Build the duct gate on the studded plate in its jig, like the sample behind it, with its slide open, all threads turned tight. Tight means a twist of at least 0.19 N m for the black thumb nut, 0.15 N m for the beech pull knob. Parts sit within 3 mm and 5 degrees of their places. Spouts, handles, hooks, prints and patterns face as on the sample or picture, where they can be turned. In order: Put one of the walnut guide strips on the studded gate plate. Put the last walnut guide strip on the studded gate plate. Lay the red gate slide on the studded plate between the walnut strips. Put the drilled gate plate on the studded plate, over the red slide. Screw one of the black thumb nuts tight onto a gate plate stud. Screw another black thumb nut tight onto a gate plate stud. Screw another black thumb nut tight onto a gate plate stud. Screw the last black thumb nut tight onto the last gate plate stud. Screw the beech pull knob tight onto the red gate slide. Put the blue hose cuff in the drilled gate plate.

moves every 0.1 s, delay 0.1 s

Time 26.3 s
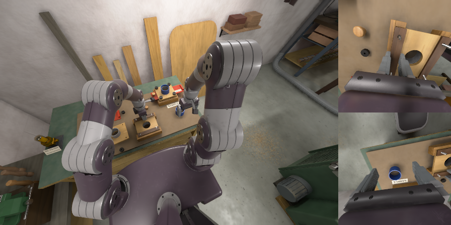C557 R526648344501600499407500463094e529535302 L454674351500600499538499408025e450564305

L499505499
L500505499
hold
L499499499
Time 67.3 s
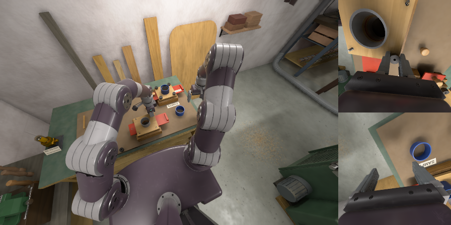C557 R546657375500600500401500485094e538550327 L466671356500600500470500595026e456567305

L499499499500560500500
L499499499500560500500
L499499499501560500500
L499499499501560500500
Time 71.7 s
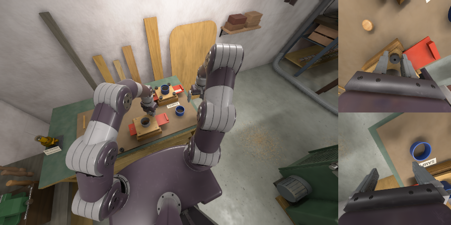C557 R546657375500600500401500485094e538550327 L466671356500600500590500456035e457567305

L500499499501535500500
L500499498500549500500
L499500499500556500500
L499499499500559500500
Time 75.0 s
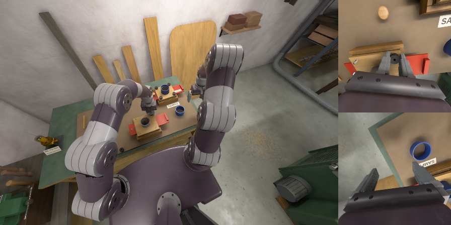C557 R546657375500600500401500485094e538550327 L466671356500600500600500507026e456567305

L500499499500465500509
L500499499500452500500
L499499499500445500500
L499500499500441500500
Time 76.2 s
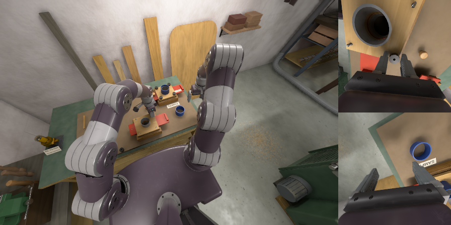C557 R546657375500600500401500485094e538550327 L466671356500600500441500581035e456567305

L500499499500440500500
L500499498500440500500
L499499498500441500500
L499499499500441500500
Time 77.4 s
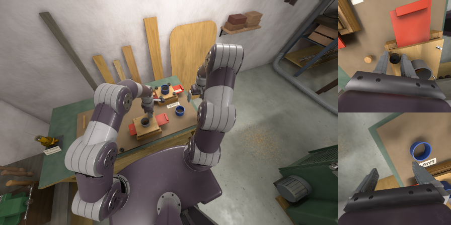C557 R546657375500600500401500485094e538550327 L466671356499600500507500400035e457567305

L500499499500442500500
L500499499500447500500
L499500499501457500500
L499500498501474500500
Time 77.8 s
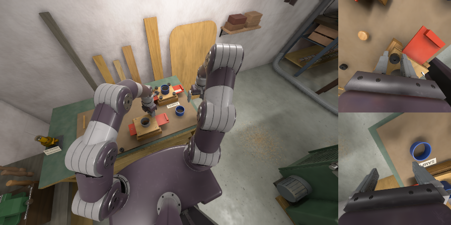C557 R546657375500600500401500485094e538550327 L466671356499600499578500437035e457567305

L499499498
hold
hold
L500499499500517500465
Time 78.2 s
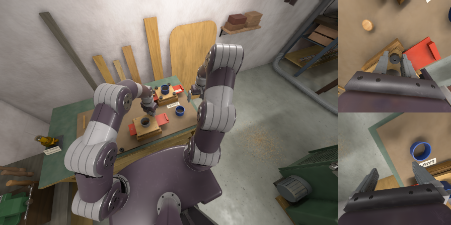C557 R546657375500600500401500485094e538550327 L466671356499600500590501457035e457567305

L500499499500535500500
L500499499500549500500
L499499499500555500500
L499499499500558500500
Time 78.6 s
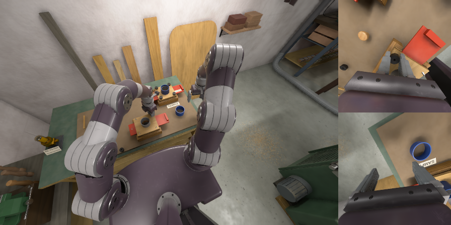C557 R546657375500600500401500485094e538550327 L466671356500600500564500423026e457567305

L499499499500560500500
L499499499500560500500
L499499499500560500500
L499499499500559500500
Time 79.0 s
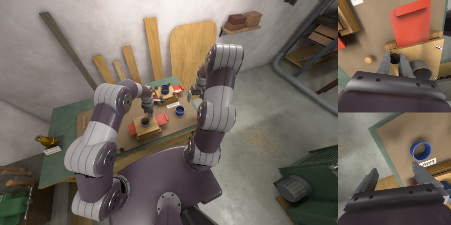C557 R546657375500600500401500485094e538550327 L466671356500600500485500401026e456567305

L499499499500560500500
L499499499500560500500
L499499499500560500500
L500499499500560501500
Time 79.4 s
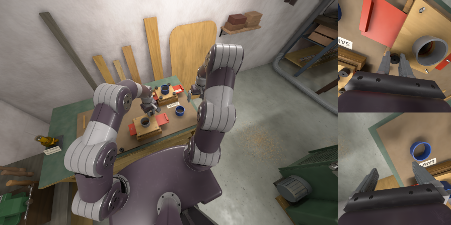C557 R546657375500600500401500485094e538550327 L466671356500600500415500447026e456567305

L500499500500557501500
L499499499500543500500
L499499499500529500500
Re500501501 L499499499500522500500e501498503
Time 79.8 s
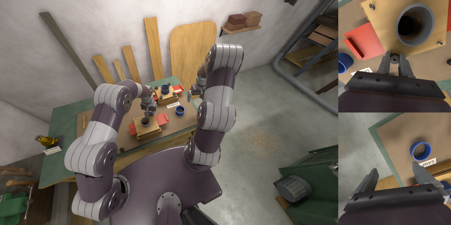C557 R546657375500600500401500485094e538550327 L466671356500600500402500521026e456568305

L499499499500520500500
L499499499501520500500
L500499499501522500500
L500499499500535500500
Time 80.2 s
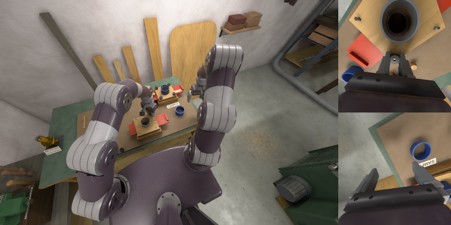C557 R546657375500600500401500485094e538550327 L466672356500600500413500550026e456567305

L500499499501550500500
L500499499501558500500
L500499499501560500500
L500499499501560500500
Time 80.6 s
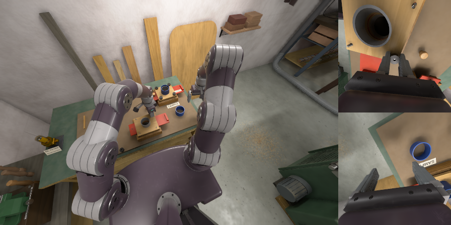C557 R546657375500600500401500485094e539550327 L466672356500600500460500592026e457567305

L500499499501560500500
L500499499501559500500
L500499499501560500500
L500499499500560500500
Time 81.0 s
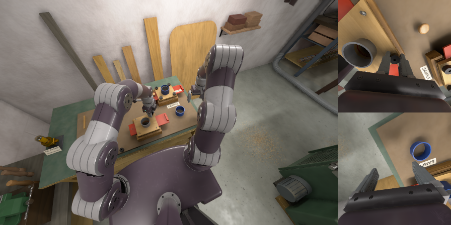C557 R546657375500600500401500485094e539550327 L466672356500600500543501590026e457567305

L500499499500559500500
L500499498500552500500
L499499498500544500500
L499499498500526500500
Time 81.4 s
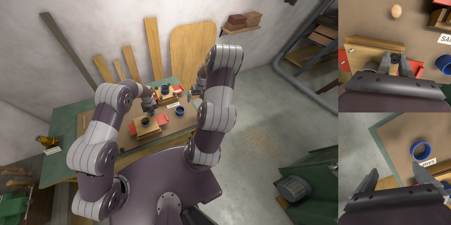C557 R546657375500600500401500485094e539550327 L466672356499600500596501530026e457567305

hold
hold
L499499499500500500500
hold
L500499499500497500510
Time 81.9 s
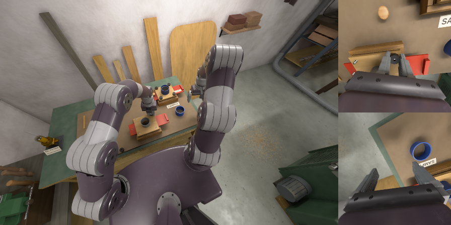C557 R546657375500600500401500485094e538550327 L466672356499600500600501507026e457567305

L500499499500483500500
L499499499500467499500
L499499499500453500500
L499499498500445500500
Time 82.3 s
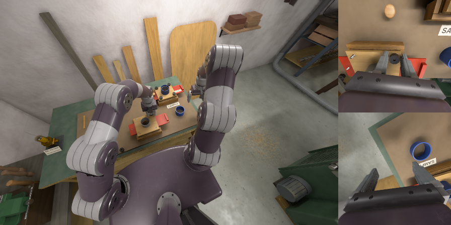C557 R546657375500600500401500485094e538550327 L466672356500600500595500530036e457567305

L500499498500442500500
L500499499500441500500
L500499499500441500500
L499499499500440500500
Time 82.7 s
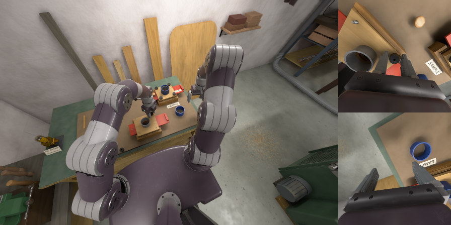C557 R546657375500600500401500485094e538550327 L466672356500600500543500590036e457567305

L499499499500440500500
L500499499500440500500
L500499498500441500500
L500499498500441500500
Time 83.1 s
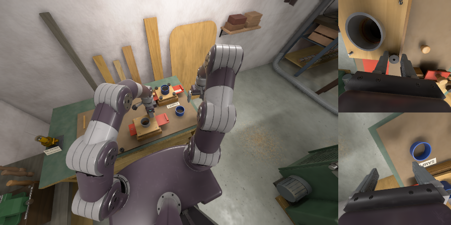C557 R546657375500600500401500485094e538550327 L466672356500600500459500591036e457567305

L499499499500440500500
L499500499500440500500
L499500499500440500500
L500499499500441500500
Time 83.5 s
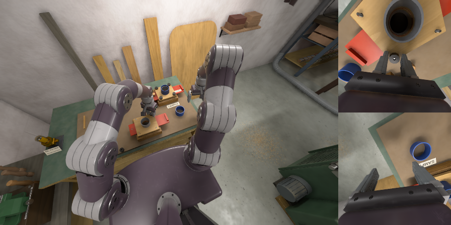C557 R546657375500600500401500485094e538550327 L466672356500600500404500529036e457568305

L500499498500441500500
L500499498501440500500
L499499499501440500500
L499499499500441500500
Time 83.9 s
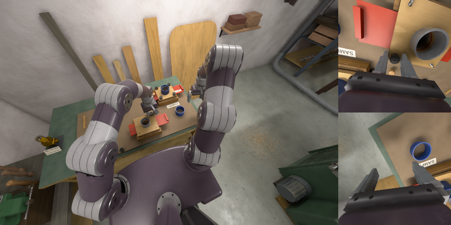C557 R546657375500600500401500485094e538550327 L466672356499600500415499447036e457568305

L499499499500441499500
L500499499500441499500
L500499498500441500500
L499499498500440500500
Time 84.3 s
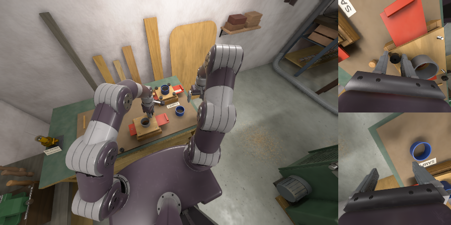C557 R546657375500600500401500485094e538550327 L466672356500600500485500401036e457568305

L499499499500440500500
L499499499500441500500
L500499499500447500500
L500499499501457500500
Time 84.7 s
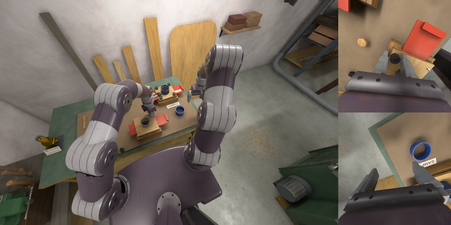C557 R546657375500600500401500485094e538550327 L466672356500600499565500424036e456568305

L500499499501474500500
hold
hold
hold
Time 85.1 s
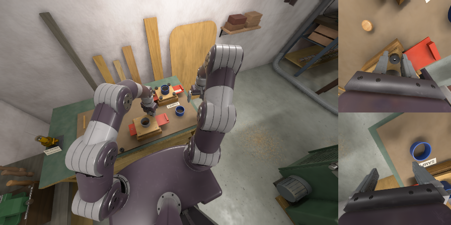C557 R546657375500600500401500485094e538550327 L466672356500600500590500456036e457567305

L499499499500517500464
L499499498500535500500
L499499498500548500500
L499499499500555500500
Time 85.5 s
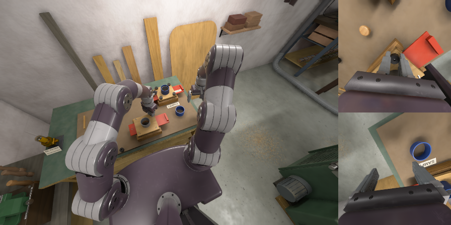C557 R546657375500600500401500485094e538550327 L466672356500600500577500436024e456567305

L499499499500559500500
L499499499500560500500
L499499499500560500500
L499499499500557500500
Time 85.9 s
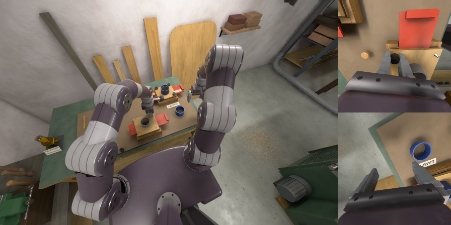C557 R546657375500600500401500485094e538550327 L466672356500600500506500400025e456568305

L499499499500488500500
hold
hold
hold
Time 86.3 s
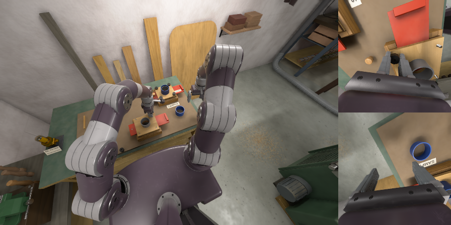C557 R546657375500600500401500485094e538550327 L466672356500600500495500400025e456568305

hold
L499499499500509500500
L499499499500518500500
L499499499500515500500
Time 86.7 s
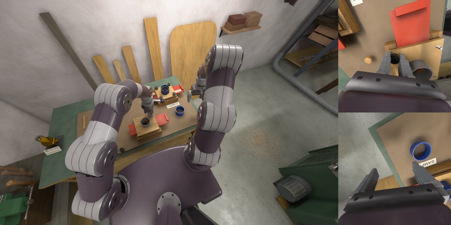C557 R546657375500600500401500485094e538550327 L466672356500600500492500400025e456568305

hold
hold
L499499499500501500515
hold
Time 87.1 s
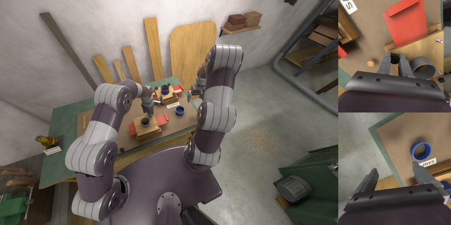C557 R546657375500600500401500485094e538550327 L466672356500600500480500402025e456568305

L499499499500501500500
hold
L500498498
L500490498
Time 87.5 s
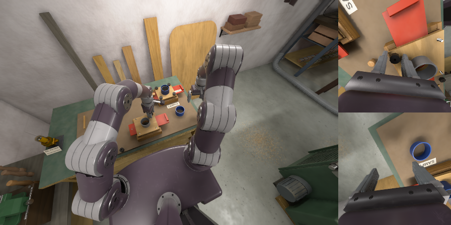C557 R546657375500600500401500485094e538550327 L466672356500600500479500402040e456568305

L499480499
L493467500
L485460502
L469471506500499500500
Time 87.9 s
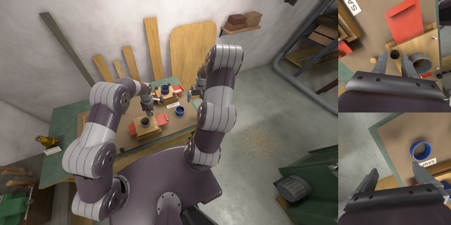C557 R546657375500600500401500485094e538550327 L465664356500600500479500402040e455563302

L455489510500498500500
L448507512500497500500
L447517512
L448521511500498501500
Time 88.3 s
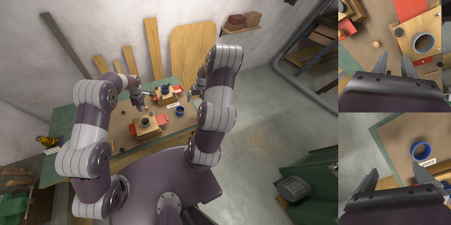C557 R546657376500600500401500485094e538550327 L449658360501600500481500402040e447561303

L449521511500497501500
L448521511501497501500
L449522510501498501500
L453521509501498501500
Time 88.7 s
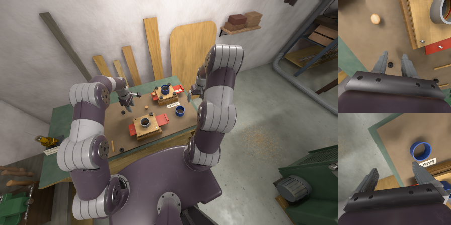C557 R546657375500600500401500485094e539550327 L428667365501600499485500401040e435570308

L460518509
L471514507
L480511504
L488507502
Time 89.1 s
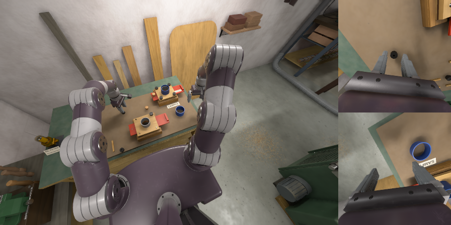C557 R546657375500600500401500485094e539550327 L412675368500600500486500401040e427580312

L492505501
L496504499
L498503499
hold
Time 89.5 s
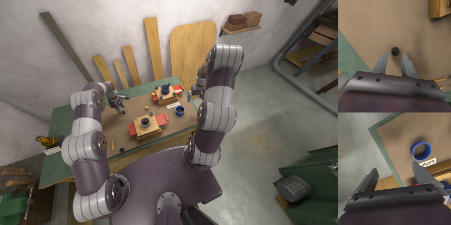C557 R546657375500600500401500485094e539550327 L408678369500600500486500401040e424583313

hold
hold
L500505498500498500500
L501512497500497500500
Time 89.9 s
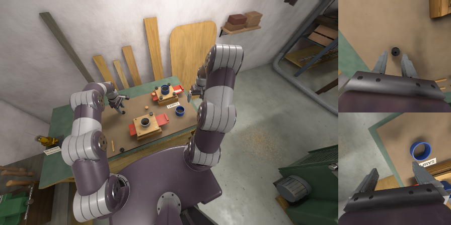C557 R546657375500600500401500485094e539550327 L408678369500600500486500401040e424583313

L501517497
L500518498500499500500
L500516498
L500513498
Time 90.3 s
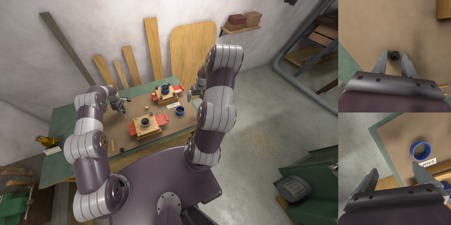C557 R546657375500600500401500485094e539550327 L408686368500600500489499401040e424587314

L500506499
hold
hold
L499499499501499500460
hold
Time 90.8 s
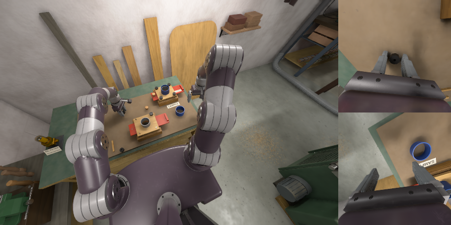C557 R546657375500600500401500485094e539550327 L408688368500600500489500401040e424590315

hold
hold
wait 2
L500491498
L501482497500501500500
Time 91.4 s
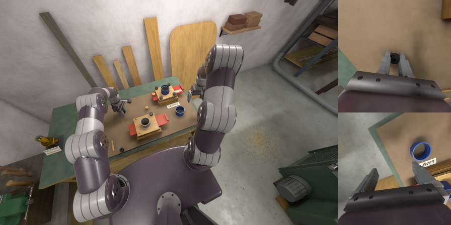C557 R546657375500600500401500485094e539550327 L408688368500600500490500400025e424589314

L507471493500502500500
L515465487500504500500
L525464479499506500500
L533468472499507499500
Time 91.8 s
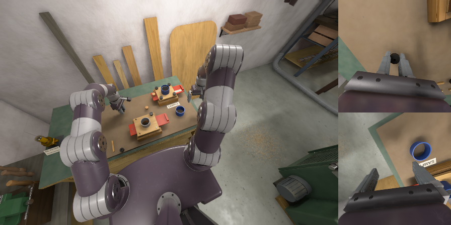C557 R546657375500600500401500485094e539550327 L411678366499600501487501401025e426579311

L538474467499507499500
L539479466499507499500
L536485469499506500500
L531489473499505500500
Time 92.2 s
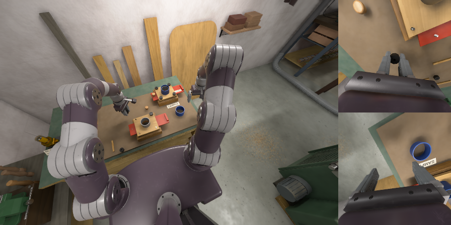C557 R546657375500600500401500485094e539550327 L426667354500600501477501403025e435563302

L523493479499503499500
L516497485499502499500
L509501491
L505504495
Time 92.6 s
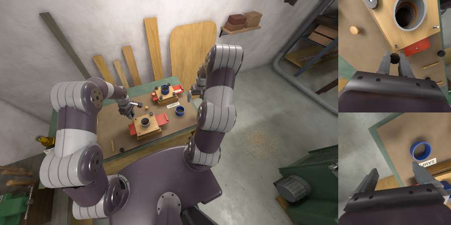C557 R546657376500600500401500485094e538550327 L436664346500600500473500404025e440557297

L502504497
L500503498
hold
hold
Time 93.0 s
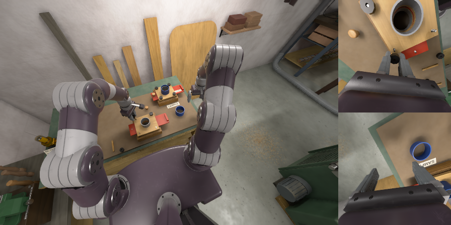C557 R546657375500600500401500485094e539550327 L437666345500600500472500404025e441558297

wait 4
L501500499
L503500499
L505500499501498500500
L505501498501495500500
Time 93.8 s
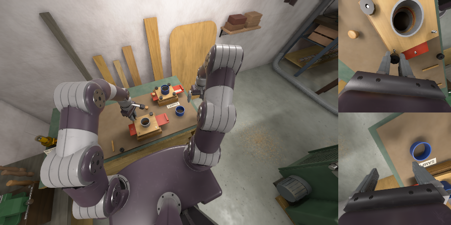C557 R546657375500600500401500485094e539550327 L438666345500600500473500404025e441558297

L504502498500489500500
L503503498500481499500
L502503499500471499500
L501502499500462500500
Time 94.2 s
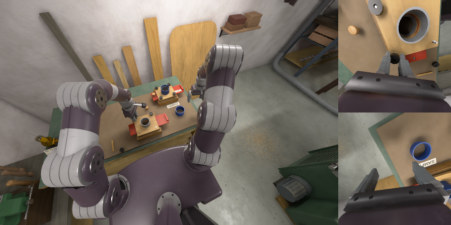C557 R546657375500600500401500485094e539550327 L440667345500600500493500400025e442558298

L500502499500456500500
L499502499500453500500
L499502499500451500500
L499501499500450500500
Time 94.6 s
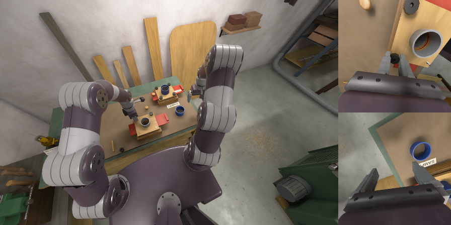C557 R546657375500600500401500485094e539550327 L440669345500600500554500416025e442559298

L500502499501452500500
L500502499501458500500
L500502499500470500500
L499503499500485499500
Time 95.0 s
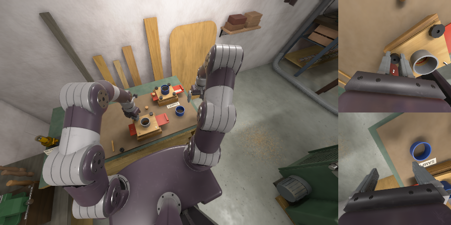C557 R546657375500600500401500485094e539550327 L440670345500600501594500465025e442560299

L499504499
L499504499500499500500
L500503499
hold
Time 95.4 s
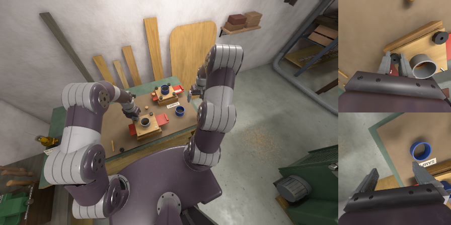C557 R546657376500600500401500485094e538550327 L440671345500600500596500473025e442561300

hold
hold
hold
L500502499500522499500
L500502499500544500500
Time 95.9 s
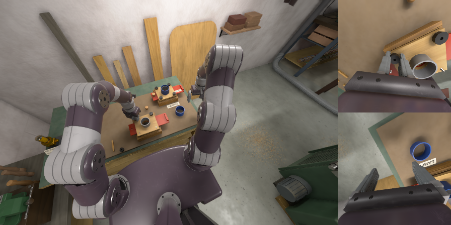C557 R546657376500600500401500485094e538550328 L440671346500600500596500471025e442561300

L500502499501557500500
L499501499500561499500
L499501499500563500500
L499501499501564500500
